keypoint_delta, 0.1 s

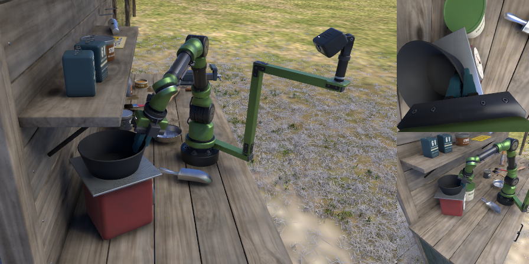R -159 527 938, -38 92 7, 84 31 45, 10. Camera 774, 2 44 90, 100 -5 0

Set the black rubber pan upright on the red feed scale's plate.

R500502498467488487535511523
